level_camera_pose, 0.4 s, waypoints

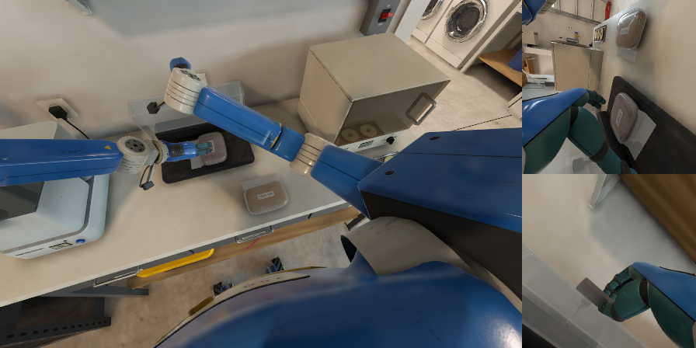R -223 392 547, -14 86 49, -24 -51 83, 9, tips 15 37 123, 21 61 125, 4 62 125. L -246 566 430, -17 78 60, -96 -1 -27, 96, tips 15 23 117, 21 -117 118, 4 -117 119. Camera 688, 0 85 52, 100 0 0
R444598387486586549476449583009t500500500i500500500m500500500 L439641357483578560404499473096t500500500i500500500m500500500

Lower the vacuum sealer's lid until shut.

R450611364483577562479436574000t501510497i500494498m500497500 L421640337483578560404499473096
